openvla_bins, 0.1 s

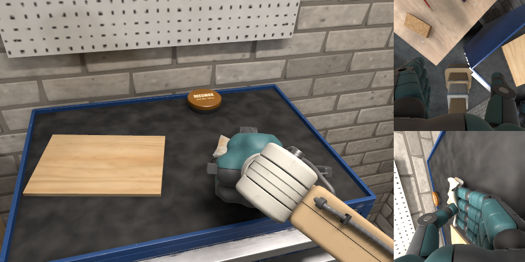R 92 62 662, -1 0 100, -4 100 0, 0, tips 0 -15 181, 43 7 184, 14 7 184, -14 7 184, -43 6 184. L -365 101 376, -4 80 60, 50 -51 70, 156, tips 0 97 180, 43 -93 183, 14 -93 183, -14 -93 183, -43 -93 183. Camera 1456, 4 -79 -61

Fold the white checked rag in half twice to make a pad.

128 128 127 127 128 128 0 128 128 128 128 129 129 128 129 129 128 129 129 128 129 129 128 128 128 128 128 128 255 128 128 128 128 128 128 128 128 128 128 128 128 128 128 128
